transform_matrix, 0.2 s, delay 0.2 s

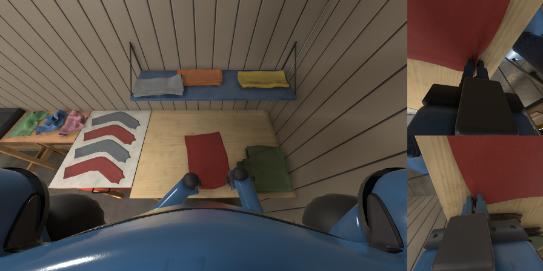R 293 -164 15, 7 1 -100, 98 17 7, 12. L 263 58 15, 7 1 -100, -98 -17 -7, 12. Base. Head 0 58. Camera 98 0 859, 53 0 -85, 0 -100 0
right matrix: -0.173 0.982 0.071 0.293 0.985 0.173 0.009 -0.164 -0.004 0.071 -0.997 0.015; gripper: 0.012
left matrix: 0.169 -0.983 0.072 0.263 -0.986 -0.169 0.008 0.058 0.004 -0.072 -0.997 0.015; gripper: 0.012
base: 0.000 0.000 0.000
head: 0.000 1.012

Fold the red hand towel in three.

right matrix: -0.173 0.982 0.072 0.297 0.985 0.172 0.010 -0.163 -0.003 0.073 -0.997 0.012; gripper: 0.005
left matrix: 0.169 -0.983 0.071 0.267 -0.986 -0.169 0.014 0.059 -0.002 -0.073 -0.997 0.012; gripper: 0.006
